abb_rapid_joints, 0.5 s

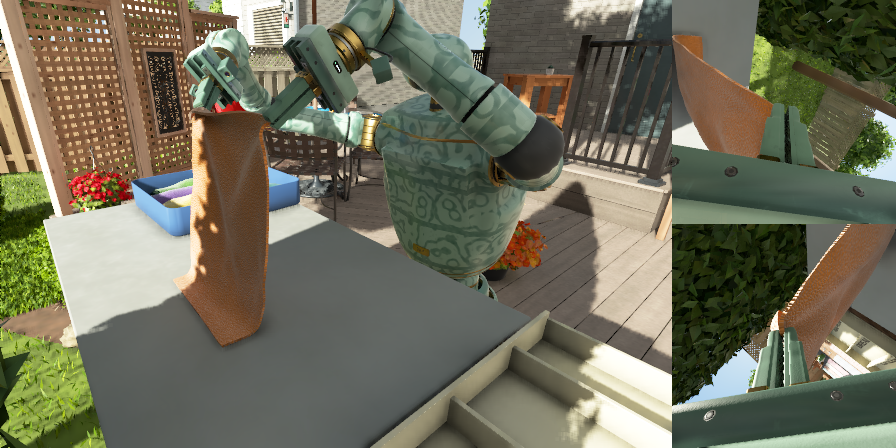R joints 119 34 -62 78 -106 73 95, 705 -106 1153, 58 67 -46, -62 0 -78, 3. L joints 124 26 -63 84 96 -111 -5, 697 139 1158, 78 -9 -61, 62 1 79, 2. Torso joints 150. Base. Camera 975 620 1232, -58 -72 -39, -78 62 1
T_ROB_R: MoveAbsJ [118.6,34.4,-62.1,78.1,-105.5,72.9,95.1], vmax, fine, tool0;
T_ROB_R: g_MoveTo 3.5;
T_ROB_L: MoveAbsJ [124.2,26.4,-62.7,84.4,96.4,-110.8,-4.9], vmax, fine, tool0;
T_ROB_L: g_MoveTo 2.4;
Set_torso [149.9];
Set_base [0.0,0.0,0.0];

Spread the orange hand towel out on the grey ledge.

T_ROB_R: MoveAbsJ [116.5,38.5,-62.5,86.8,-105.3,75.7,101.8], vmax, fine, tool0;
T_ROB_R: g_MoveTo 2.8;
T_ROB_L: MoveAbsJ [124.9,29.2,-65.8,90.5,106.2,-116.6,3.5], vmax, fine, tool0;
T_ROB_L: g_MoveTo 0.0;
Set_base [0.0,-0.1,0.0];
